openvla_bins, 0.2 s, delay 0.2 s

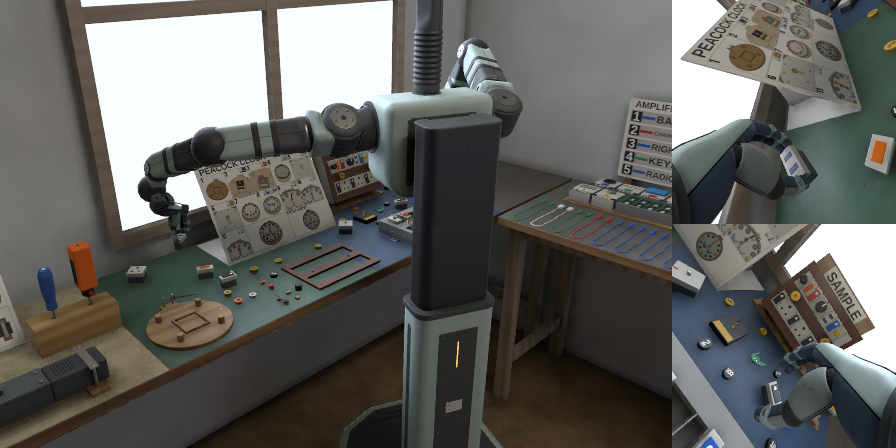R 229 -134 2011, 3 91 41, -77 -24 59, 57, tips 12 5 104, 20 75 105, 5 75 105, -8 34 55. L -442 33 1675, 2 92 40, -16 39 -91, 39, tips 12 -13 104, 20 -64 105, 5 -65 105, -8 -36 47. Base. Camera 800, -2 -92 -40

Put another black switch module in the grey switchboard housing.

129 133 148 128 72 105 181 128 128 128 128 128 128 128 128 128 128 128 128 128 128 128 128 128 128 78 127 131 130 128 127 129 128 127 128 128 128 128 128 128 128
